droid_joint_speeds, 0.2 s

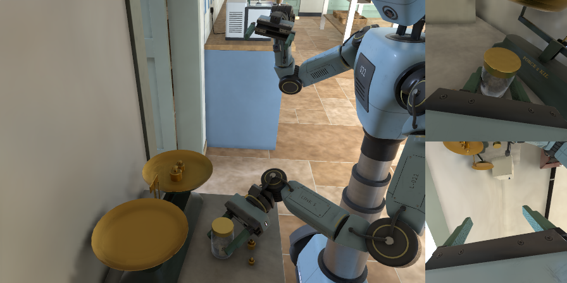R joints 46 24 -10 129 -95 75 -12, 385 -59 418, 27 95 -16, -96 25 -15, 110. L joints 19 42 -45 107 -26 -90 -91, 486 382 38, 65 66 -37, 71 -70 -2, 55. Torso joints 331. Camera 448 931 670, 9 -85 -53, -100 -10 -1

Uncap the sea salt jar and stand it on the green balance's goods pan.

[0.00, 0.00, 0.01, 0.01, 0.01, 0.00, 0.00, 0.00, 0.04, 0.03, 0.04, 0.13, 0.06, -0.10, -0.10, 0.59, 0.000]
